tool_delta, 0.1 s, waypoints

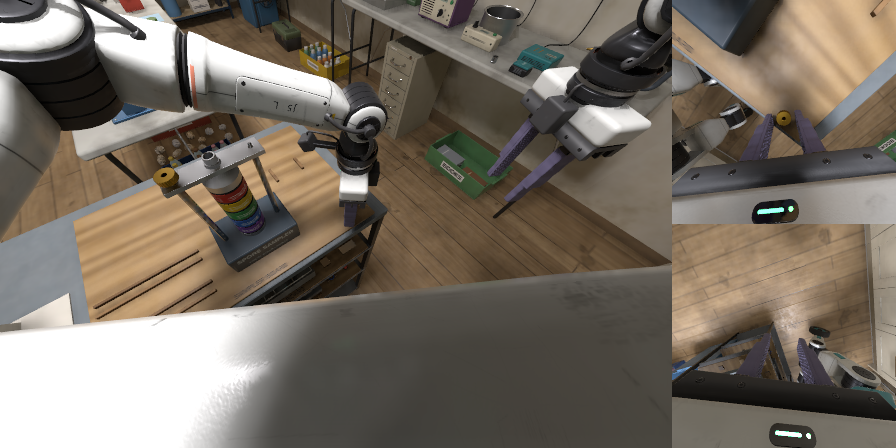R 317 324 275, 0 100 0, 18 0 -98, 50. L 33 455 289, 0 100 0, 8 0 100, 40. Base. Head -6 60. Camera 485, 0 87 50, 100 0 0

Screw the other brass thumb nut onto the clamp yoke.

R500500500500501500500 L501499501500500500481 B500500500 E501498
